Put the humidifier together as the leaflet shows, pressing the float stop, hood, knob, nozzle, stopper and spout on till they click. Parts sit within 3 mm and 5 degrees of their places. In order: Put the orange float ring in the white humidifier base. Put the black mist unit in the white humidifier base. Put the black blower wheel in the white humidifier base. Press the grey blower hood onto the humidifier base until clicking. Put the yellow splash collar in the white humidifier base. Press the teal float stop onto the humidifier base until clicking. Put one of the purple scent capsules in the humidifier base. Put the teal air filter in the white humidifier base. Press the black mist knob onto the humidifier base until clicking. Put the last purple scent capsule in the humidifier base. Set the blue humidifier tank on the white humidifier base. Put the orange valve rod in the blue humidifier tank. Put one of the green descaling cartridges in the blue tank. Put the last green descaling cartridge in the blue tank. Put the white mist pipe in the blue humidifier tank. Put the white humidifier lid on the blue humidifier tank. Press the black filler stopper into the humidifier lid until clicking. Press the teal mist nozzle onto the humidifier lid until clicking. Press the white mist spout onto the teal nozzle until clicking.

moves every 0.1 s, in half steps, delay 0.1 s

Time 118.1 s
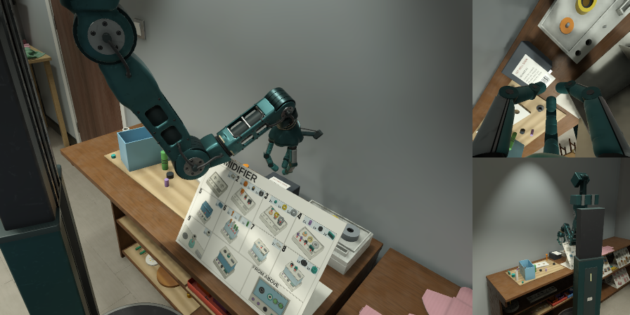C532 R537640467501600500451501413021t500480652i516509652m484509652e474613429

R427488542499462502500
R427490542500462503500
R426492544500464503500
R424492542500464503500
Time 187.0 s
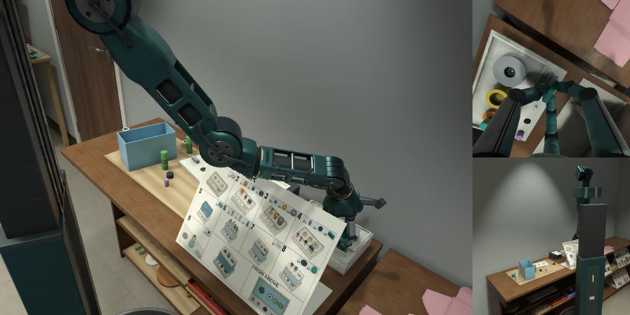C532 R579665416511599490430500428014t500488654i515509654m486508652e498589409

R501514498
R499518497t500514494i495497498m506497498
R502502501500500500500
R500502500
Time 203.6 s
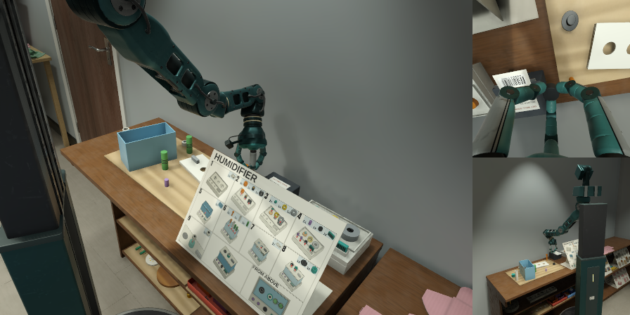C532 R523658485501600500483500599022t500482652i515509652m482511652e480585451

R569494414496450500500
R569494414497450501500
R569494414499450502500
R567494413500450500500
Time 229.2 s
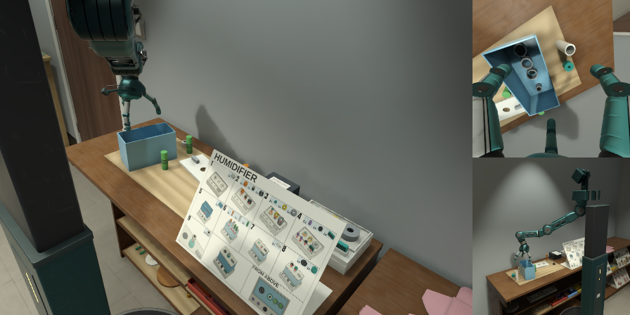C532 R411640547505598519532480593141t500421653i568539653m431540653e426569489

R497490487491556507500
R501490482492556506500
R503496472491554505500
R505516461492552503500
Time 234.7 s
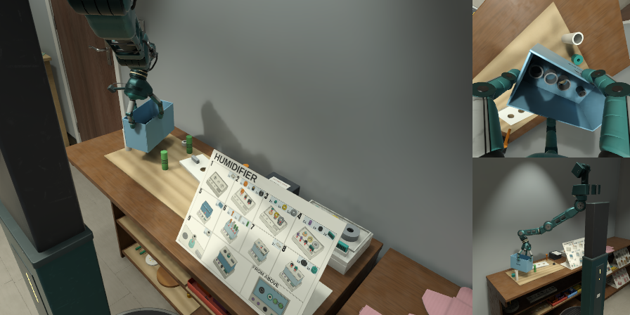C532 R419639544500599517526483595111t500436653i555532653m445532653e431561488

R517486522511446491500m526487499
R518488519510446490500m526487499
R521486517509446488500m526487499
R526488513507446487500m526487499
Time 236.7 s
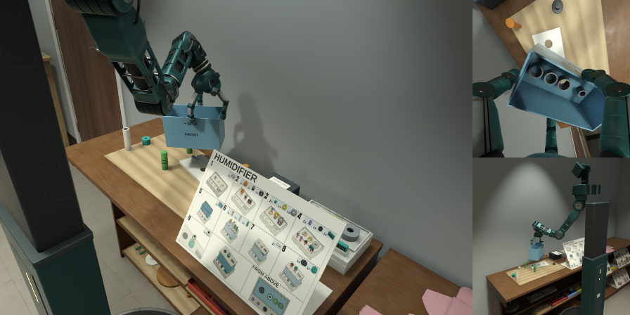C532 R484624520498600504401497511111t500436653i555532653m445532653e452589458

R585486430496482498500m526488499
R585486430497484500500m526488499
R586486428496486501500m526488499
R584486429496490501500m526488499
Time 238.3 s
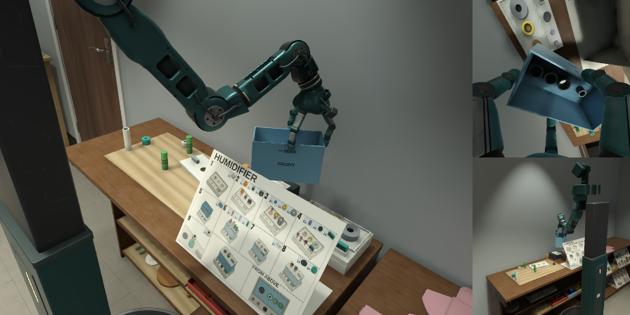C532 R558614460494600499402494520111t500436653i555532653m445532653e491581438

R586484428501542502500m527488498
R586484428500546500500m527489498
R582480430500548500500m527489498
R576476435503544500500m527489498
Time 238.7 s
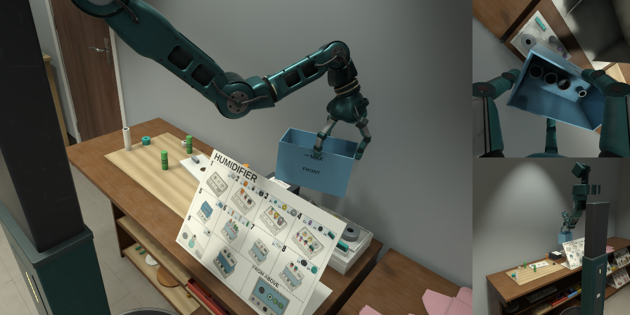C532 R577611444493600502414493550111t500436653i555532653m445532653e506567434

R559474449503536498500m527489499
R538476465503526498500t501517500m527489499
R518484481502514499500m527489498
Rm527489498
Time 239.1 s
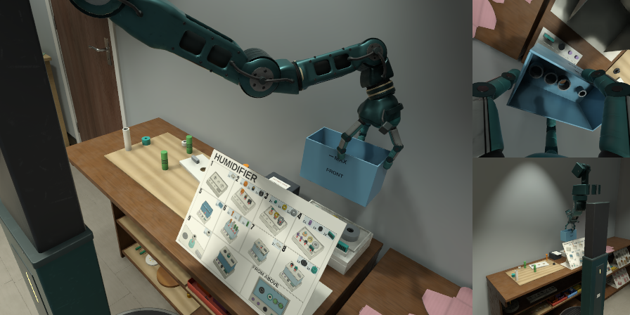C532 R588607434494600506428491569111t500436653i555532653m445532653e515555430

Rm527489498
Rm527489498
Rm527489498
Rm527489498
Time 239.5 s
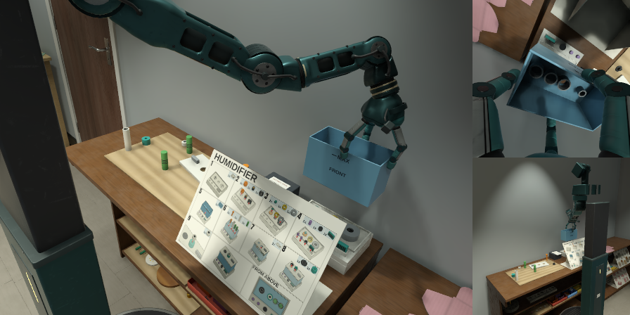C532 R588606434494600506429492570111t500436653i555532653m445532653e515555430

R500502500m527489498
R498510501m527489498e503510500
R498524501501500502500m527489498e503526500
R498538501m527489498e503540500
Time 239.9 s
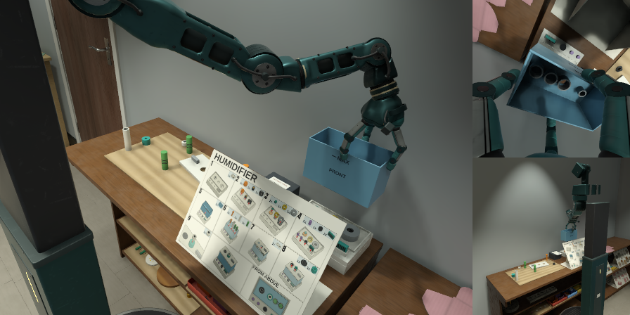C532 R588608434494600506429492570111t500436653i555532653m445532653e515558431

R500550500m527489498e500544500
R500552500i475485498m527489498e500544500
R499548498i475485498m527489498e500544500
R499542498i475485498m527489498e500544500
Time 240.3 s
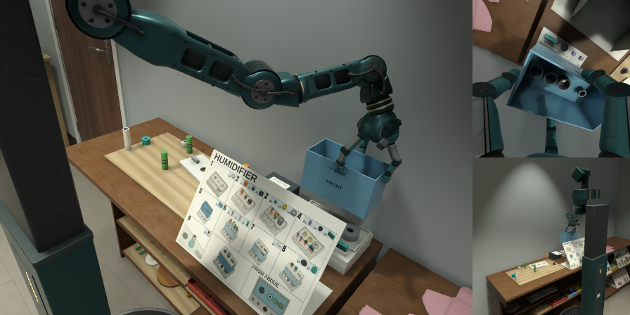C532 R589621434494600506429491570111t500436653i555532653m445532653e515568430

R499542498i475485498m527489498e500544500
R500540500i475485498m527489498e500544500
R498542501i475485498m527489498e500544500
R498540501i475485498m527489498e500542500
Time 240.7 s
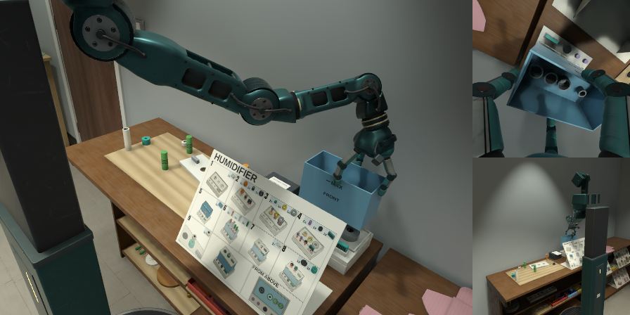C532 R588629434494600506429491570111t500436653i555532653m445532653e515578430

R498536501i475485498m527490498e500540500
R500524500i475485498m527490498e503536500
Ri475484498m527490498
Ri475484498m527490498
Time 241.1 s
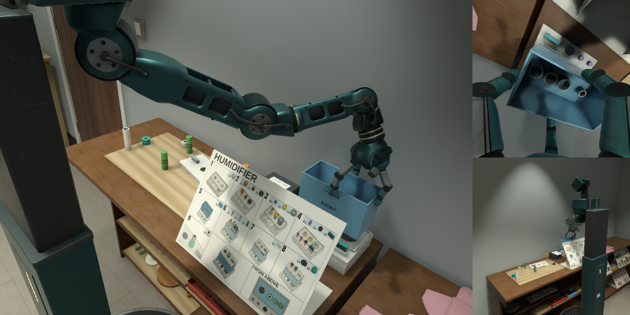C532 R588636434494600506429491570111t500436653i555532653m445532653e515585431

Ri475484498m527490498
Ri475484498m527490498
Ri475484498m527490498
R499500498i475484498m527490498
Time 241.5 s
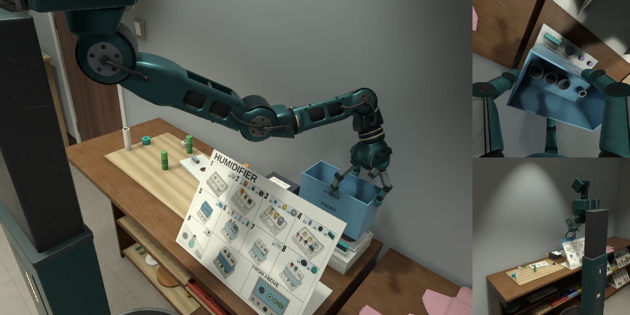C532 R588636434494600506429491570111t500436653i555532653m445532653e515585431

R498504497504500499500i475484498m527490498
R496508495510500497500i475484498m527490498
R496516495i475484498m527490498
R496522498i475484498m527490498
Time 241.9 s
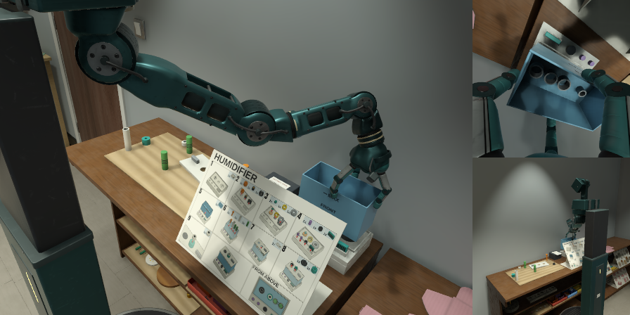C532 R588638434495599510429489569111t500436653i555532653m445532653e514588429

R497526500i475484498m527490498
R498526501i475484498m527490498
R500520500i475484498m527490498
R500512500i474484498m527490498
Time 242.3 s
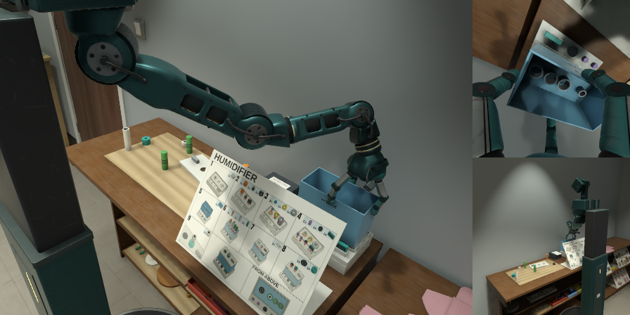C532 R588644434495599510429489569111t500436653i555532653m445532653e513589429

R499506498i474484498m527490498
R499502498i474484498m527490498
R499500496i474484498m527490498
R499500496i474484498m527490498
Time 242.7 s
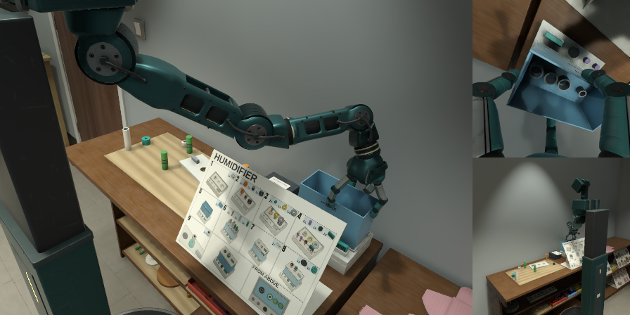C532 R588645433495599510429489569111t500436653i555532653m444532653e513589428

R500500497497500500500i474484498m527490498
R500502503494500502500i474484498m527490498
R501502507494500502500t501516499i474484498m527490498
R501502507494500502500t501516500i474484498m527490499
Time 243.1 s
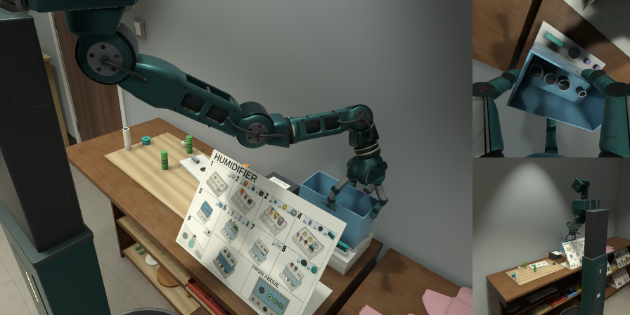C532 R588646434495600508429491570111t500436653i555532653m444532653e514588430

R501502504t501516500i474484498m527490499
R500500503t501516500i474484498m527490499
R498500501t501516500i474484498m527490499
R498502501t501516500i474484498m527490499
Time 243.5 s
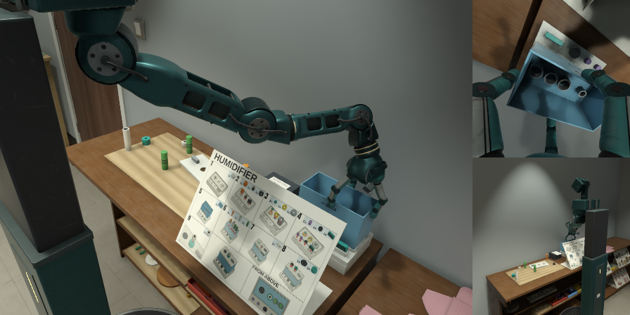C532 R588647435494600506429492570111t500436653i555532653m444532653e514586431

Rt501516500i474484498m527490499
Rt501516500i474484498m527490499
Rt501516500i474484498m527490499
Rt501516500i474484498m527491499
R498502501t501513500i479487499m521492499
Rt500505501i492495501m508497501
R498500501t500499500i501500500m499500500
Rt500499500
Rt500499500i501501500m499501500
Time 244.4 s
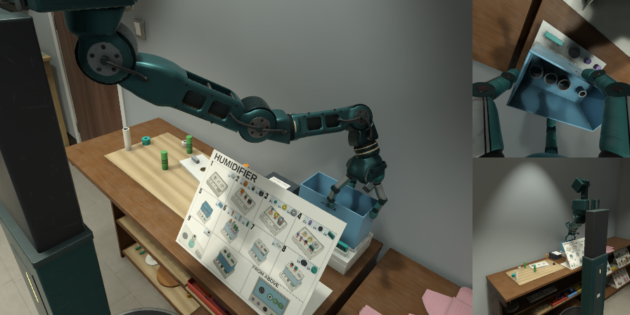C532 R588647435494600506429492570114t500435653i557533653m443533653e515586431

Rt500498500i502501500m499501500
Rt500494500i504502500m496502500
R500498500t500493500i506503500m494504500
R500494500t500496500i504502500m496503500
R498488501m499501500
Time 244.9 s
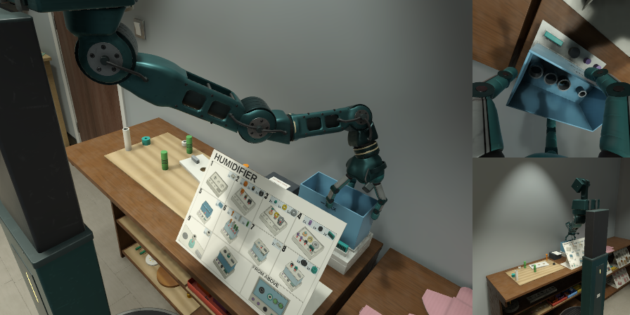C532 R588646435494600506429491570127t500428653i562536653m438536653e514586431

R498484501
R500478500
R500474500
R500478500
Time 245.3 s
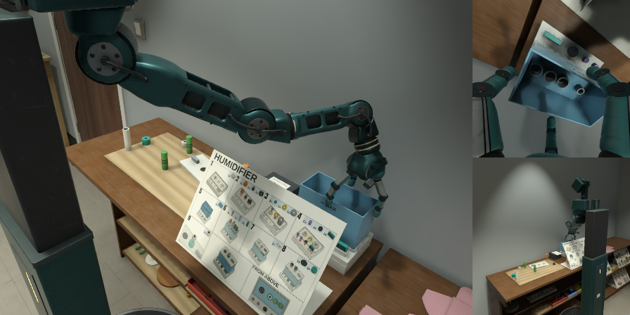C532 R588642435494600506429492570128t500428653i562536653m437536653e514586431

R500486500
R500492500
hold
hold
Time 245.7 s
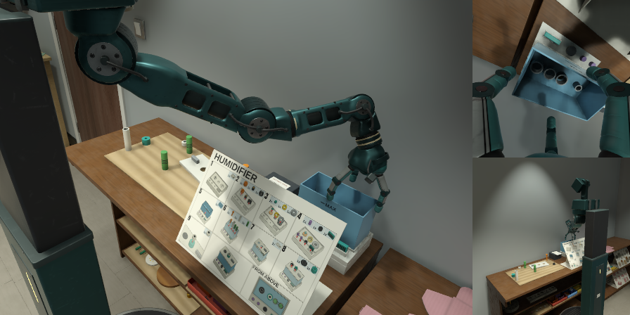C532 R588640435494600506429492570128t500428653i562536653m437536653e514586431

hold
R489486496502490499500t500506500i497498500m504498500
R477472490504478499500t500511500i492495500m509495500
R457464481507466499500t500511500i491495500m510494500
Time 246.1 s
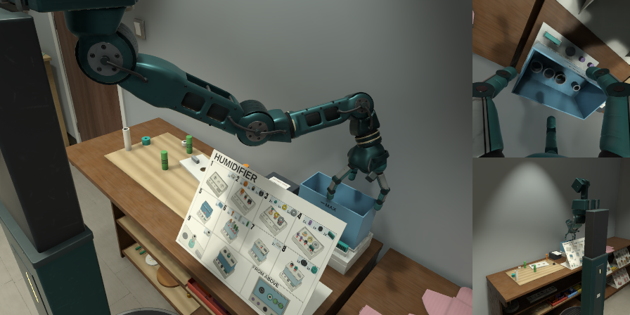C532 R585636434494600507422491561114t500436653i557533653m443533653e512591429

R440460479509458498500t500507500i491495500m510494500
R421466478510452497500t500504500i491495500m510494500
R408476481513448497500t500504500i490494500m510494500
R400488500511448494500t500505500i490494500m510494500
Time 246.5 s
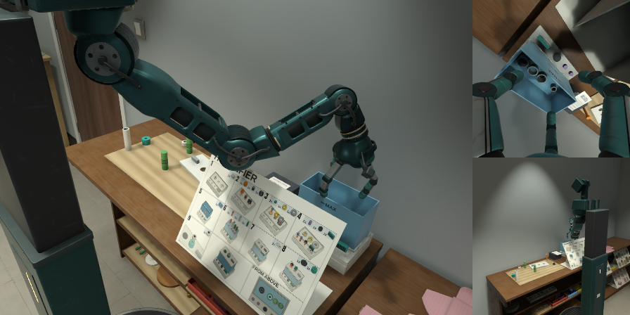C532 R570630430494599512406490534094t500442653i547527653m454527653e501605422

R399496526505450491500t500507500i490494500m510494500
R401504552499458488500t500508500i490494500m510494500
R409510569494466487500t500508500i489494500m511494500
R417514578493476488500t500511500i489494500m509495500
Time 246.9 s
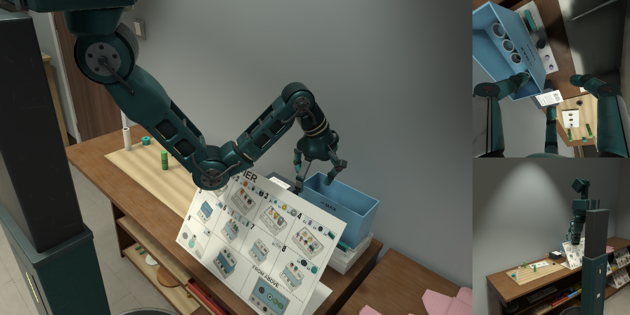C532 R550630439500599511400500503069t500451653i535520653m466520653e485618424

R421516580493484488500t500512500i495497500m505497500
R422516579494492489500t500513500i496498500m503498500
R422516579493498491500t500503499i495497499m504497499
R425516579494506492500t500507497i488493496m511494496
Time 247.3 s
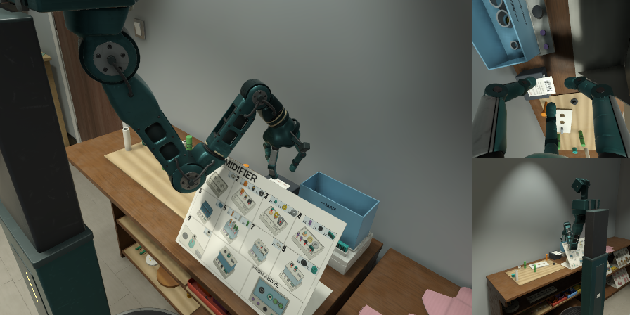C532 R533633456509599506401509495050t500464653i528516653m472516653e470625431

R425516582497514492500t500503499i498499499m502499499
R434518588498524494500t500508499i495497498m505497498
R449522594499534496500t500501501i506503502m494503502
R468530599500540503500
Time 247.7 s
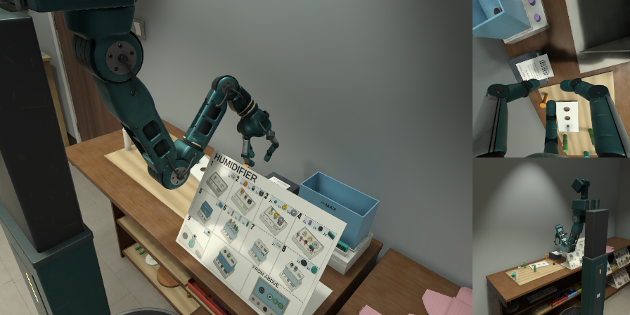C532 R519637474515599501402515512038t500470651i522513651m477513651e461626439

R484538602501542512500
R493542605504540515500
R498546601503538513500
R498556585503532513500
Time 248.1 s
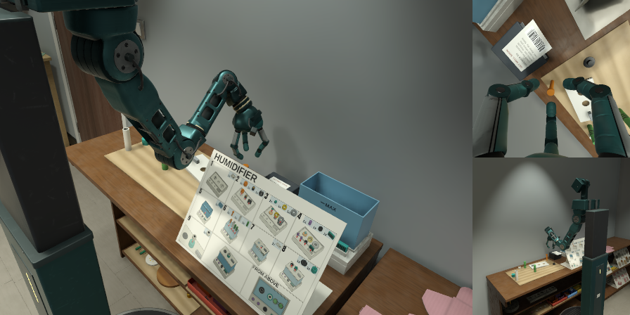C532 R517646496506600499409506541046t500469652i527516653m473516652e465618454

R499568564504524512500
R500566538503512508500
R501554517502504503500
R501532504
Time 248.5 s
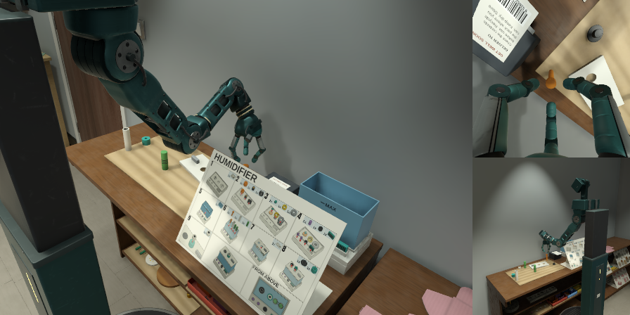C532 R516659506500600499414501551046t500469652i527516653m472516652e467614460

R502514499
hold
R500502500
hold
hold
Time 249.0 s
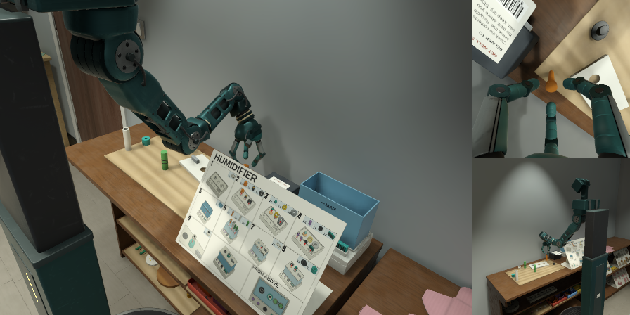C532 R517661506500600500414500551046t500469652i527516653m472516652e467615460

hold
R498508501t500504500i496497500m504498500
R497514502
R498518501500502500500t500504500i495497500m504498500
R500520500t500504500i495497500m504498500
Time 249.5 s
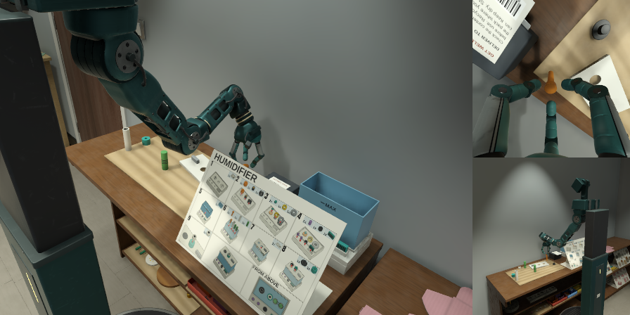C532 R516664506500600500414500552037t500473652i523513653m476514652e467615460

R500516500t500504500i495497500m504498500
R500512500t500504500i495497500m504498500
Rt500504500i495497500m504498500
Rt500504501i495497500m504498500
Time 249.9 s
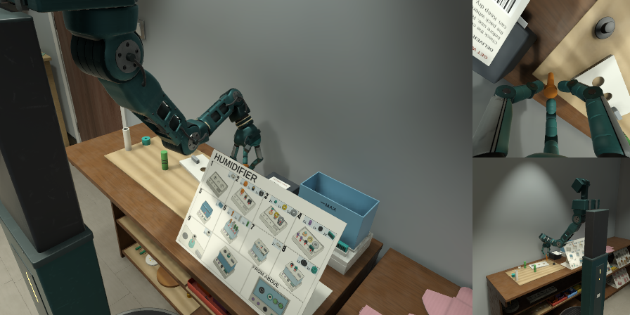C532 R516666506500600500414500552027t500478652i517510653m480511652e467615459

Rt500504501i495497500m504498500
Rt500505500i495497500m504498500
Rt500502499i498499499m501499499
Rt500507497i492495495m508495496
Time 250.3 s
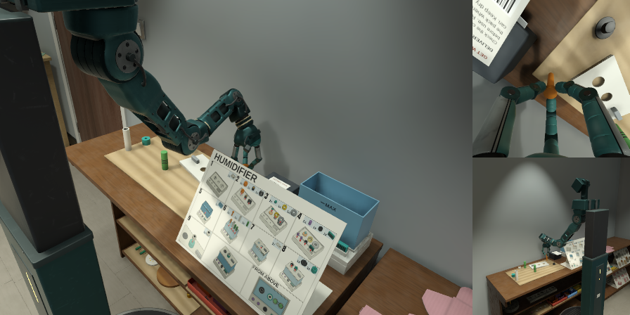C532 R516666506500600500414500552021t500481653i514508654m482510653e467615459

Rt500512494i485491490m515491491
Rt500516492i481489488m519489489
hold
hold
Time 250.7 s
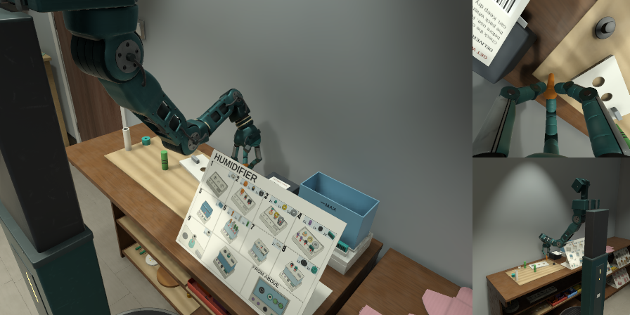C532 R516666506500600500414500552018t500482652i513507652m484509652e467615459

R499480498500498500500
R498458494500496500500
R497440477498490497500
R494432457496482495500
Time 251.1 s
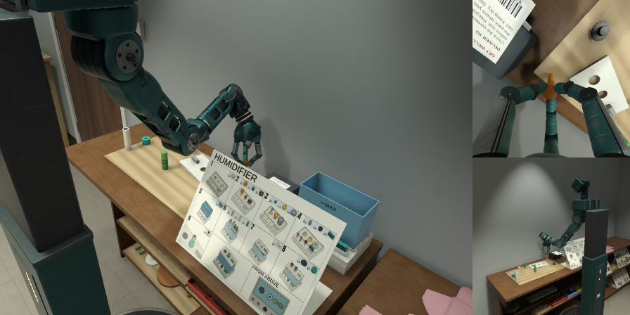C532 R516659504501600500412501548018t500482652i513507652m484509652e466616458

R491432433498474494500
R490442413498468491500
R493454401501464492500
R501462398504462492500
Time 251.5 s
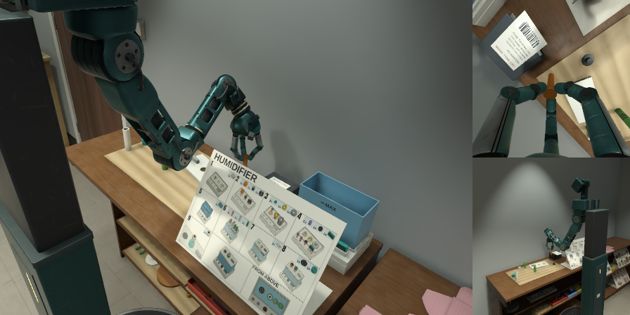C532 R514646487507600501404507528018t500482652i513507652m484509652e461624446

R516468398503466495500
R533472403500474497500
R548474409498482501500
R557474414498488504500
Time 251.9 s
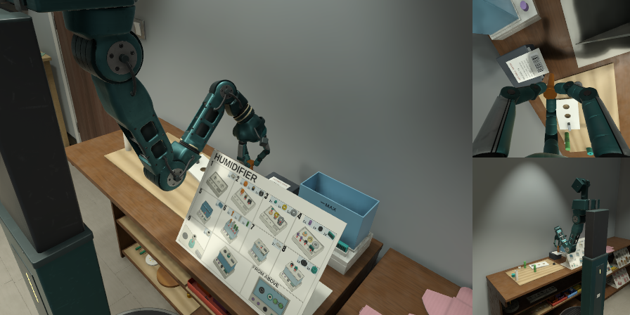C532 R520639467509600504401508508018t500482652i513507652m484509652e461627433

R565472418
R567470420500502503500
R566470422504510505500
R567468424505516503500
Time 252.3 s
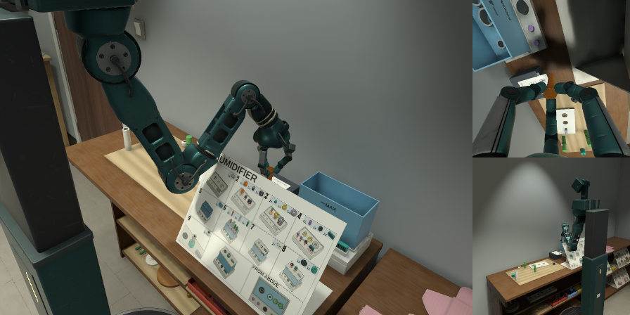C532 R536632447505600506401505510018t500482652i513507652m484509652e472624430

R567466424505522503500
R569464426507528505500
R572464430509534505500
R573464440509540505500
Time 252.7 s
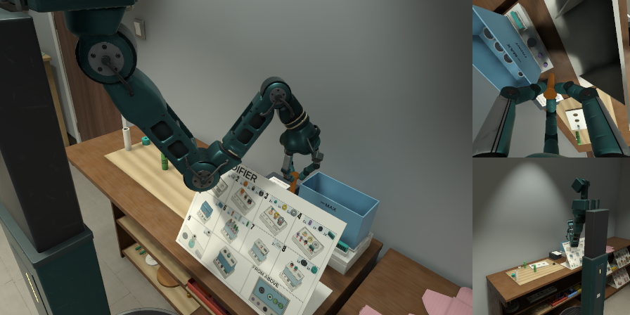C532 R549626433503599510404500528018t500482652i513507652m484509652e487617424

R566462468505540503500
R560462501500540503500
R555474544495544504500
R551490574492548506500
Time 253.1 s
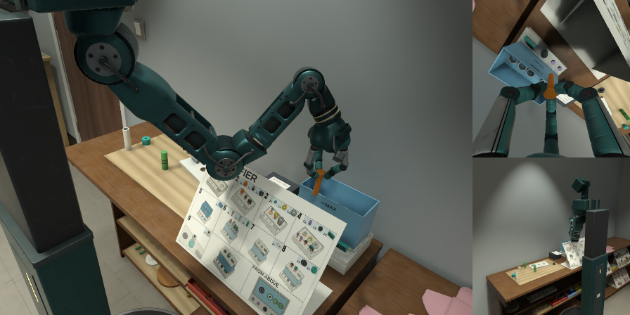C532 R563619432503599511418496556018t500482652i513507652m484509652e500606427

R539516589491552505500
R528542587490552503500
R514566570490548503500
R506578546490542503500
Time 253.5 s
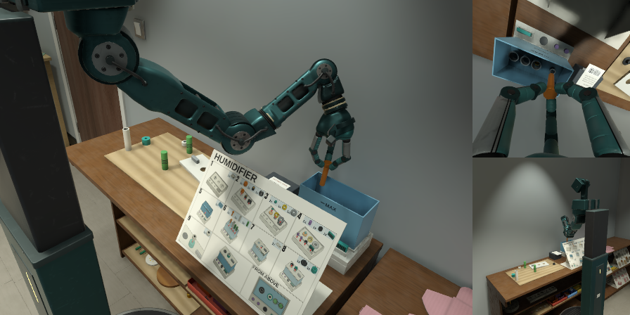C532 R569627450501600503444498583018t500482652i513507652m484509652e504598441

R500570523494528502500
R499552508498512501500
R500530503
R498512501
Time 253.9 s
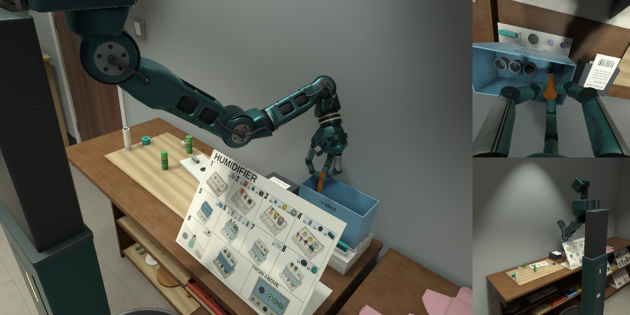C532 R569638453500600500455500589018t500482652i513507652m484509652e503597443

R498502501
R500502500
hold
R500500500
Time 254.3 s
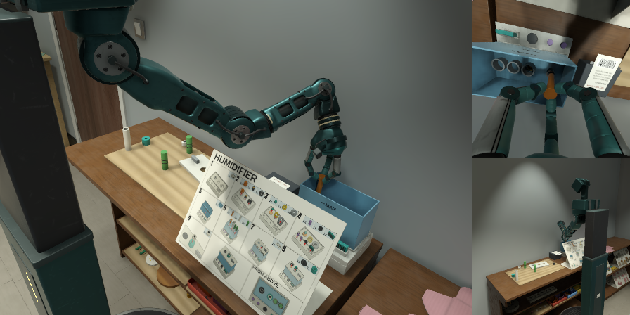C532 R569639453500600500455500589018t500482652i513507652m484509652e503597443

hold
Ri482491490
hold
R500504500498500497500
R499508498496500495500
R499510498
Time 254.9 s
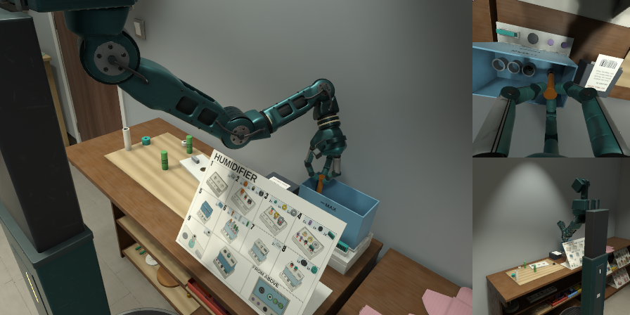C532 R569640453502600499455502589018t500482652i513507652m484509652e502598443

R500510500
R500512500
R500512500
R500510500
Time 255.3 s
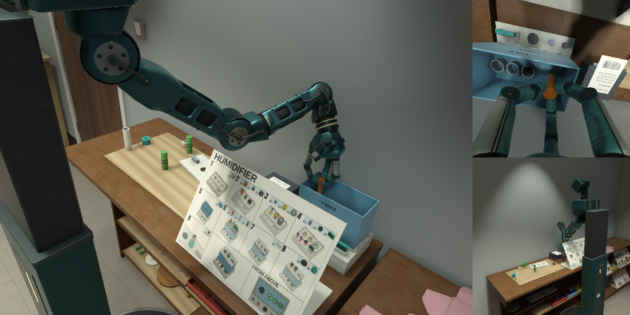C532 R569642453502600498455502589018t500482652i513507652m484509652e501599443

R500508500
R500510500
R500510500
R500510500
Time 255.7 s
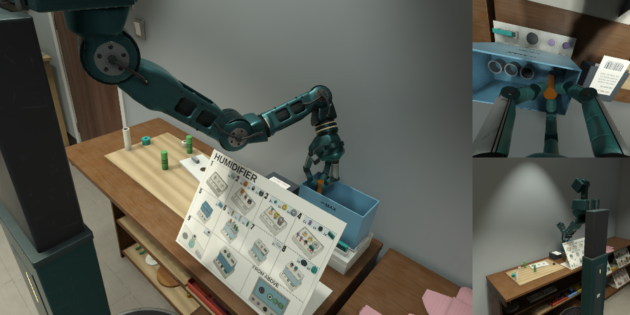C532 R569644453502600498455502589018t500482652i513507652m484509652e501599443

R500510500
hold
hold
hold
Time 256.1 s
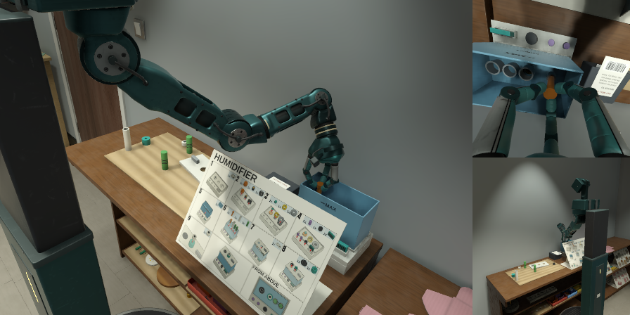C532 R569646453502600498455502589018t500482652i513507652m484509652e501600443

Rt500508497i491495496m509494496
R500498500t500499500i499500500m501500500
Ri501500500m499500500
Rt500499500i501501500m499501500
Rt500499499i501501499m499501499
Rt500498499i502501499m498501499
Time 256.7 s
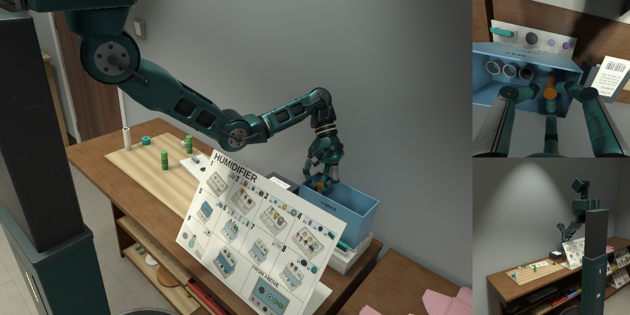C532 R569645453502600498455502589022t500480653i515509653m482510652e501600443

R502496499t500495500i507504500m495503500
R503492498
R502476496502500499500m498501501
R503456490504496499500
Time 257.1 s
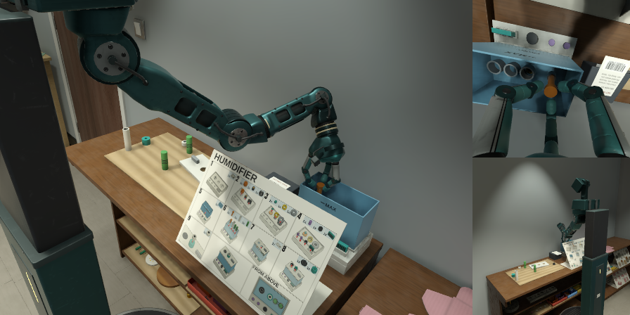C532 R570644452502600499455502589033t500475652i521512652m478513652e501599443

R503434472512488499500
R502424450519480498500
R487430426526470497500
R469446412529464498500
